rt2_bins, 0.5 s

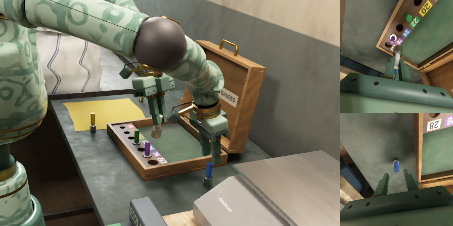R 506 -281 910, 20 0 -98, -2 100 -1, 40. L 421 -141 960, 12 -28 -95, 92 39 0, 13. Base. Camera -29 -1107 1426, 41 83 -39, 91 -42 7

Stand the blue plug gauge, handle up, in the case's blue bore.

0 128 128 128 128 128 128 162 112 101 90 129 130 120 255 128 128 128
